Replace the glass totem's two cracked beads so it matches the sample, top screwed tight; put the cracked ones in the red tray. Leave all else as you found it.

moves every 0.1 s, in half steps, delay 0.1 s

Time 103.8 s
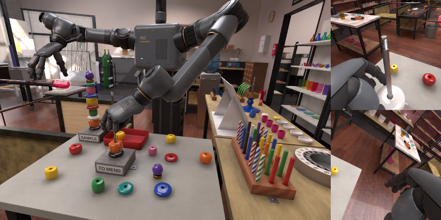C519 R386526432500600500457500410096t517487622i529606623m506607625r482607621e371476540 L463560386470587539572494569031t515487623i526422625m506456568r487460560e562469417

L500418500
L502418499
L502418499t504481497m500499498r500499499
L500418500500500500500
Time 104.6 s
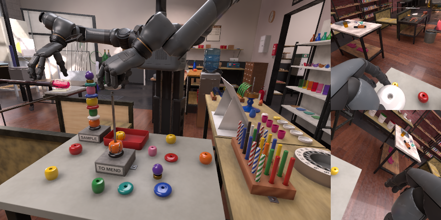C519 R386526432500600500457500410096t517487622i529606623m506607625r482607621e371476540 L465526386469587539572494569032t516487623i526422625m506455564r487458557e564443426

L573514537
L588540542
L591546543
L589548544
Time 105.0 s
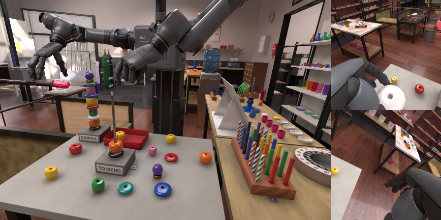C519 R386526432500600500457500410096t517487622i529606623m506607625r482607621e371476540 L478525393469587539572494569032t516487623i526422625m506455564r487458557e577442433

L586546543
L584546543502500499500t505480497m500500499r500499499
L585546545e571556563
L587546544e564552568
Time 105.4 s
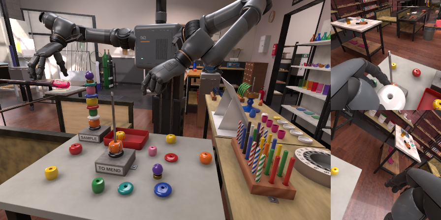C519 R386526432500600500457500410096t517487622i529606623m506607625r482607621e371476540 L497535402469587539572495569032t516487623i526422625m506455564r487458557e595453444

L589548539
L587552532
L579560522
L565572497
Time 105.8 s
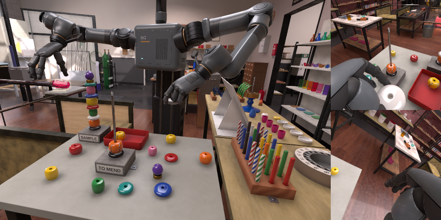C519 R386526432499600500457500410096t517487622i529606623m506607625r482607621e371476540 L516546410469587539572495569032t517487623i526422625m506455563r486457556e607461458

L551580470
L528582445e471514428
L508580429e466536421
L493584417
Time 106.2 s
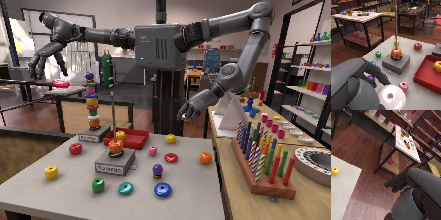C519 R386526432499600500457500410096t517487622i529606623m506607625r482607621e371476540 L527561406469587539572494569032t517487623i526422625m506455563r486457556e604462453

L484584412
L483572415
L485568420497500499500
L487570432
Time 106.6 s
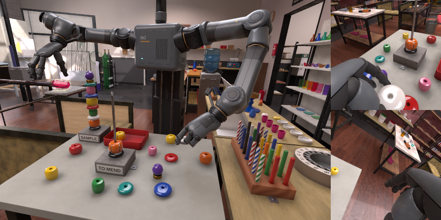C519 R386526432499600500457500410096t517487622i529606623m506607625r482607621e371476540 L525578388469586540572494569032t517487623i526422625m506455563r486457556e594474435

L490570446
L496566465
L498558484
L499540496
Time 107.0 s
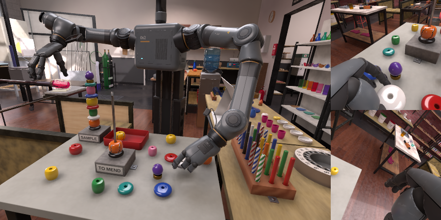C519 R386526432499600500457500410096t517487622i529606623m506607625r482607621e371476540 L523594377469586540572494569032t517487623i526422625m506455563r486457556e584488427

L500522500
L500508500
L500502500
hold
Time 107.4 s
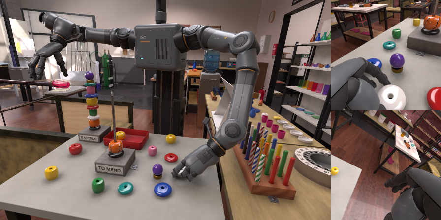C519 R386526432499600500457500410096t517487622i529606623m506607625r482607621e371476540 L523600376469586540572494569032t517487623i526422625m506455563r486457556e582494427

hold
Lt501490499i499511498
L500500500t500499500i500500501
Lt500501500i500499500
L500496500t500501500i500498500
L500484500t500502500i500498500
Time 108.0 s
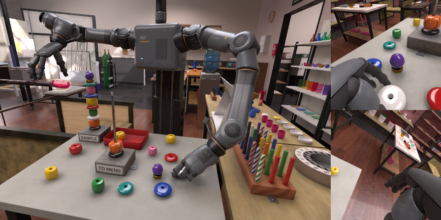C519 R386526432500600500457500410096t517487622i529606623m506607625r482607621e371476540 L523599376469587539572494569035t517489624i526421626m506455563r486457556e582493427

L498468501t500502500i500498500
L492442501t500504500i500495500m500501504r500502504
L479422501m500500506r500503506
L451422501t500502500m500499507r500502507
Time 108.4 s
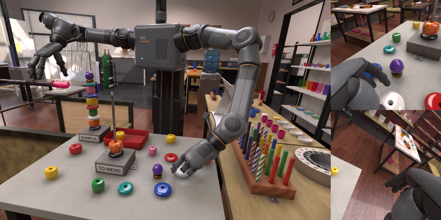C519 R386526432499600500457500410096t517487622i529606623m506607625r482607621e371476540 L522593376469587539572494569038t517491624i527418625m506456564r486457557e584488427

L425438505502500499500m500500506r500501506
L407454503m500500505r500500504
L398468502m500501504r500500503
L394478503
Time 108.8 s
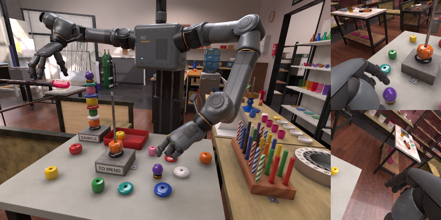C519 R386526432499600500457500410096t517487622i529606623m506607625r482607621e371476540 L508579377469587540572494569042t517494623i527415625m506456572r487460565e582479426

L395484505501500497500m500500502
L395484505m500500501
L397486504
L405496510
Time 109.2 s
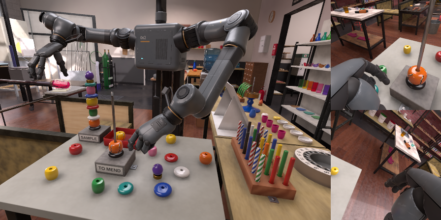C519 R386526432499600500457500410096t517487622i529606623m506607625r482607621e371476540 L485574378471587541572492569041t517494623i527415625m506456575r487460566e571477419

L415508517500500500500
L439524525
L462534529
L477534525
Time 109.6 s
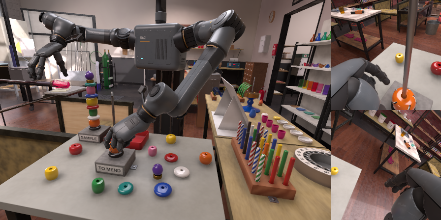C519 R386526432500600500457500410096t517487622i529606623m506607625r482607621e371476540 L467576382471587541572492569041t517494623i527415625m506456575r487460566e559480416

L486526520
L493514511
hold
L500500500
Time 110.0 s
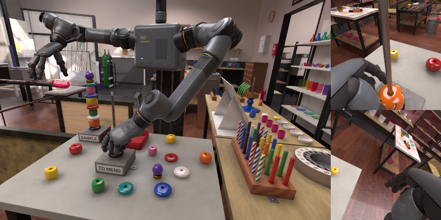C519 R386526432499600500457500410096t517487622i529606623m506607625r482607621e371476540 L464582386471587541572492569041t517494623i527415625m506456575r487460566e558485416

hold
Lt500498500i500501500
Lt500496500i500504500
hold
Lt500496500i500504500
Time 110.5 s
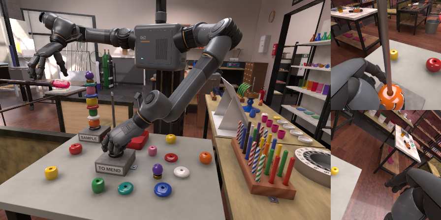C519 R386526432499600500457500410096t517487622i529606623m506607625r482607621e371476540 L464582386471587541572492569038t517491624i527417625m506456575r487460566e558485416

Lt500497500i500504500
Lt500497500i500505500
Lt500497500i500505500
Lt500497500i500502500
Lt500496500i500500499
Lt500496500
Li499506499
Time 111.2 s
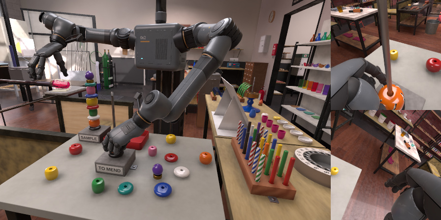C519 R386526432500600500457500410096t517487622i529606623m506607625r482607621e371476540 L463582386471587541572492569030t517486624i526422625m506456575r487460566e558485416

Lt501490499i499514498m500500497r500500498
Lt501483497i498521496r500500497
Lt501481497i498521496m500500497
L500496500t502480496i498521495m500500497r500500497
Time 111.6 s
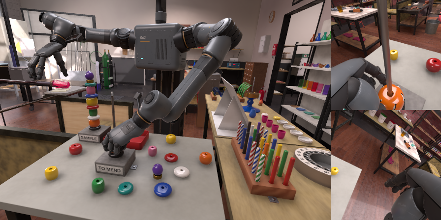C519 R386526432500600500457500410096t517487622i529606623m506607625r482607621e371476540 L463582386471587541572492569027t516484623i526425625m506456572r487460564e558485416

L502486499m500500497r500500497
L502468499t504481497m500500497
L502444499m500500497r500500497
L501426502
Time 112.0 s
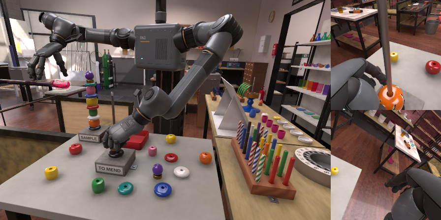C519 R386527432500600500457500410096t517487622i529606623m506607625r482607621e371476540 L463578386471587541572492569027t515484623i526425625m506456569r487460561e558482415

L501418502m500500497r500499497
L500418500
L502418499m500500497r500499498
L502418499
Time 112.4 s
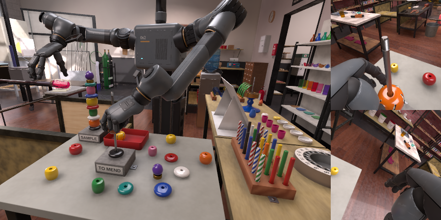C519 R386526432500600500457500410096t517487622i529606623m506607625r482607621e371476540 L463563386471587540572492569027t515484623i526425625m506456566r487459558e560468416

L500418500
L501418502m500499499r500499499
L503416501
L500418500
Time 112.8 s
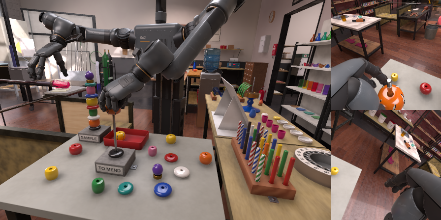C519 R386526432500600500457500410096t517487622i529606623m506607625r482607621e371476540 L464543386471587540572492569027t516484623i526425625m506455564r487458557e560453420

L500420500
L503420501
L506420504
L514430510t505480496
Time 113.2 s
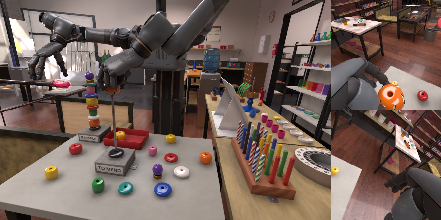C519 R386526432500600500457500410096t517487622i529606623m506607625r482607621e371476540 L464526386471587540572492569028t515484623i526425625m506455563r486458556e560441426

L536478523497498497500
L557534538496494495500
L557566549497492497500
L546578553497494497500
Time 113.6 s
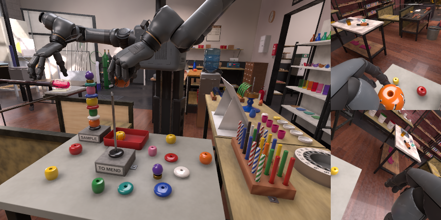C519 R386526432500600500457500410096t517487622i529606623m506607625r482607621e371476540 L473525392472588537569492572028t516484623i526425625m506455563r486458556e569438431

L524582557496494495500
L502584561496494495500
L490584564494494496500
L486582561e465524470
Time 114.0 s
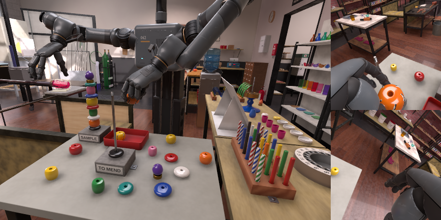C519 R386526432499600500457500410096t517487622i529606623m506607625r482607621e371476540 L477543405472590533566493575028t516484623i526425625m506455563r486458556e574445430

L490560548497496497500e474524476
L497544533497496497500e490526485
L504538528498496494500e495526487
L499534526
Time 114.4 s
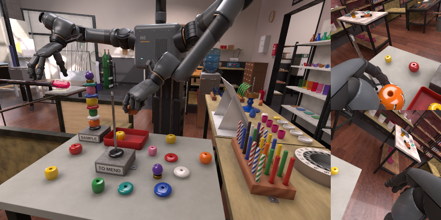C519 R386527432500600500457500410096t517487622i529606623m506607625r482607621e371476540 L475556414473592530563493577028t516484623i526425625m506455563r486458556e569450425

L495540532497498499500
L493560543495496498500e492562478
L489576555496494495500e490588474
L492584559496494495500e492602478
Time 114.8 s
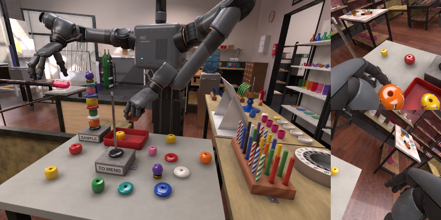C519 R386526432500600500457500410096t517487622i529606623m506607625r482607621e371476540 L474567422475593527561494579028t517484623i526425625m506455563r486458556e567459421

L494582551497496497500e497606486
L497578533497496499500e501602497
L498574518e501584502
L500566506e493562503
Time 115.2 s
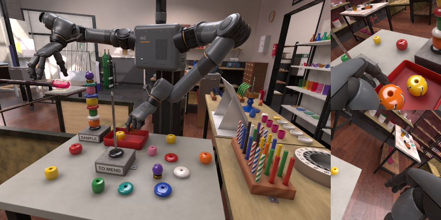C519 R386526432499600500457500410096t517487622i529606623m506607625r482607621e371476540 L473585431476594524558494581028t517484623i526425625m506455563r486458556e566481417

L501554502
L500536500
L501520502
L500506500
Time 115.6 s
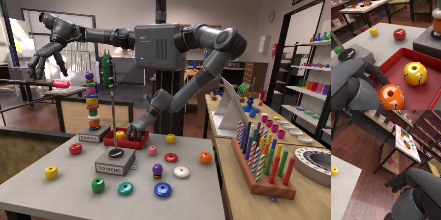C519 R386526432500600500457500410096t517487622i529606623m506607625r482607621e371476540 L472595431476594524558494581028t517484623i526425625m506455563r486458556e564492418

hold
hold
hold
Lt503487498i499513497
Lt501497500i500503500
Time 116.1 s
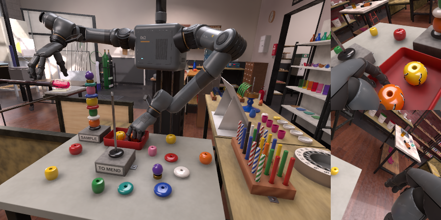C519 R386526432499600500457500410096t517487622i529606623m506607625r482607621e371476540 L472596431475594524558494581028t517484623i526425625m506455563r486458556e564493418

L501500502t500501500i500499500
L501496502t500501500i500499500
L500484500t500502500i500498500
L499470498t500502500i500498500
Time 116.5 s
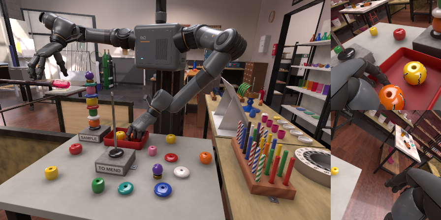C519 R386526432500600500457500410096t517487622i529606623m506607625r482607621e371476540 L472595432476594524558494581031t517486623i526423625m506455563r486458556e564493418

L500446500t500505500i500495500m500501503r500501502
L505428496500504500500t500503500m500501507r500501505e515436499
L527432481501518502500m500502507r500501505
L550452468503534501500m500500507r500501506
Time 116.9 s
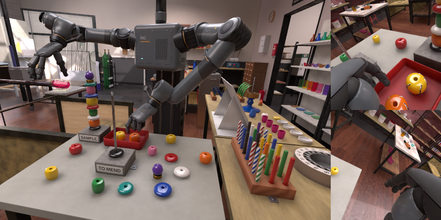C519 R386526432500600500457500410096t517487622i529606623m506607625r482607621e371476540 L473585431476594524559494581036t517490623i527419625m506456566r487458558e567484418

L567480458505548502500m500500505r500501505
L576500452506554504500r500501505
L584512450507556502500
L584514450506556500500m500500501
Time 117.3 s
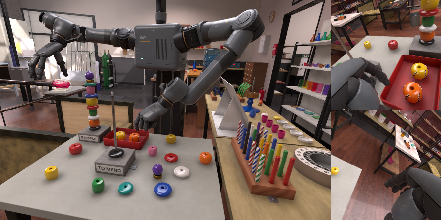C519 R386526432500600500457500410096t517487622i529606623m506607625r482607621e371476540 L488579422485593534584494553036t517490623i527418625m506457574r487460566e581476425

L580512451507556502500
L578512452507556502500
L577510454508554499500
L577510454507554497500
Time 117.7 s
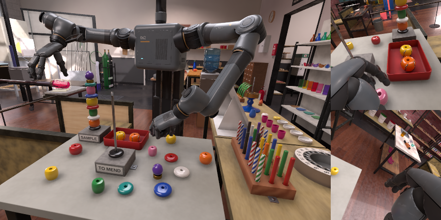C519 R386526432500600500457500410096t517487622i529606623m506607625r482607621e371476540 L504581412498591541598494519036t517490623i527418625m506457575r487460567e586479428

L577510454507556497500
L575510455506556498500
L576510457506556498500
L576512459507556495500
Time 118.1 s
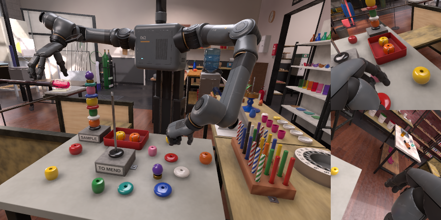C519 R386526432499600500457500410096t517487622i529606623m506607625r482607621e371476540 L523584401518589541596493473036t517490623i527418625m506457575r487460567e579484424

L573512460506554493500
L566510465504548494500
L548508474502536495500
L529506485500524496500
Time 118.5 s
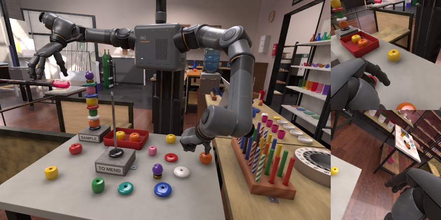C519 R386526432499600500457500410096t517487622i529606623m506607625r482607621e371476540 L539586392534587535580493440036t517490623i527418625m506457575r487460567e569490420

L514502493
L504500499
hold
hold
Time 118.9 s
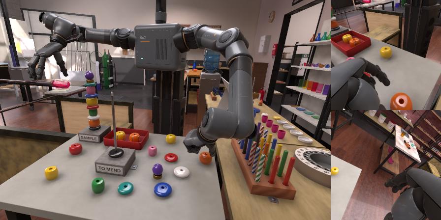C519 R386526432499600500457500410096t517487622i529606623m506607625r482607621e371476540 L541586391538587532575492435036t517490623i527418625m506457575r487460567e566492419

L504512505
L511526511
L516538515
L516542515
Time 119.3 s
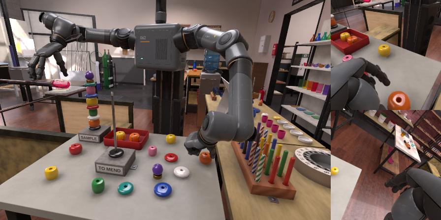C519 R386526432500600500457500410096t517487622i529606623m506607625r482607621e371476540 L543590392538587532575491435036t517490623i527418625m506457575r487460567e567494419

L514538514
L511526511
L506514504
hold
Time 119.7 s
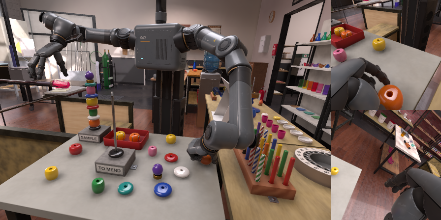C519 R386526432499600500457500410096t517487622i529606623m506607625r482607621e371476540 L546597395538587532575491435036t517490623i527418625m506457575r487460567e567498420

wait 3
Lt500498500i500503500
Lt500495500i499505500
hold
Lt500496500i499505500
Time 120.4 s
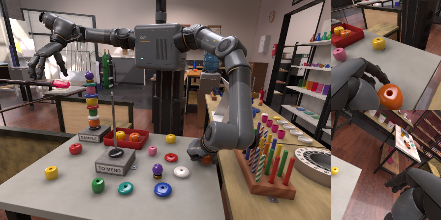C519 R386526432499600500457500410096t517487622i529606623m506607625r482607621e371476540 L546597395538587532575491435034t517489623i527420625m506457575r487460567e567499420

Lt500497500i499505500
Lt501499500i500503500
Lt501491499i499509498m500500498r500500498
Lt501483498i499516497m500500497r500500497
L501496502t501480497i498518496
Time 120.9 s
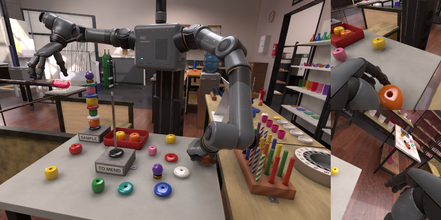C519 R386526432499600500457500410096t517487622i529606623m506607625r482607621e371476540 L546597395538587532575491435030t517486624i526424625m506457575r487460567e567499420

L501484502t502479497i499519496m500500497r500500497
L497466499t503479496i498520495m500500497r500500497
L492438496500496500500m500500497
L481416494500490500500t504479496m500500497r500500497e523436498
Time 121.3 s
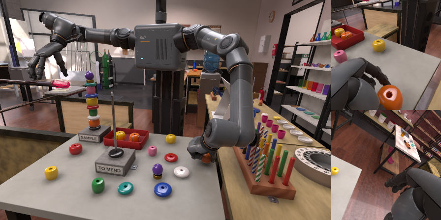C519 R386526432499600500457500410096t517487622i529606623m506607625r482607621e371476540 L546595395538587532575491435027t515484623i526425625m506456571r487460563e568495420

L457414488501476502500
L434422482503462501500m500500497r500500497
L423430477502456499500
L421434476500454500500t505480496m500500497r500499498
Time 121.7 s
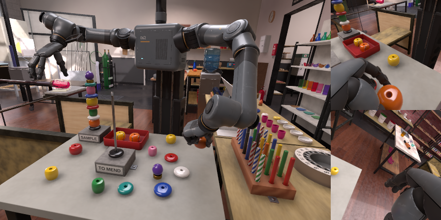C519 R386526432499600500457500410096t517487622i529606623m506607625r482607621e371476540 L539579393533587537583492445027t515484623i526425625m506456568r487460560e573484420

L420434479500452500500
L420432479500452500500
L420432481501454502500m500499499r500499499
L422434480501454502500
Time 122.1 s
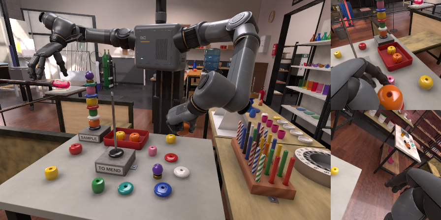C519 R386526432499600500457500410096t517487622i529606623m506607625r482607621e371476540 L519562388517587547598491480027t515484623i526425625m506456564r487459558e575478421

L420434479500452500500
L420434479498452501500
L420432481498452501500
L423432482500452500500e497464503
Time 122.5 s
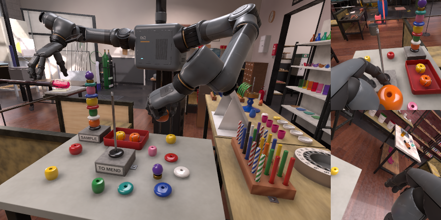C519 R386526432499600500457500410096t517487622i529606623m506607625r482607621e371476540 L501548384500587550598491515027t516484623i526425625m506455564r487458557e576471423

L421432483501454502500e493462503
L421434483499454503500e491460503
L423436484498454501500
L429440486500458500500
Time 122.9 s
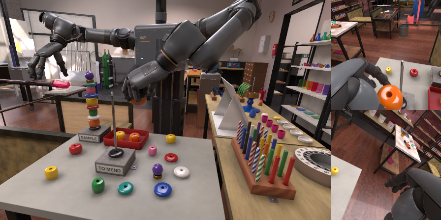C519 R386526432499600500457500410096t517487622i529606623m506607625r482607621e371476540 L483533380482587547587492548027t516484623i526425625m506455564r487458557e575463423

L447454490500468500500
L466470494500480500500
L484486497500490500500
hold
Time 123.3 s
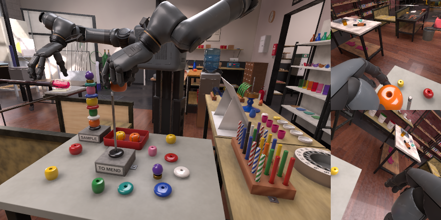C519 R386526432500600500457500410096t517487622i529606623m506607625r482607621e371476540 L470524378472587541573492568027t516484623i526425625m506455564r487458557e571456423

hold
Lt505479497r500499500
L499498503
L493500509
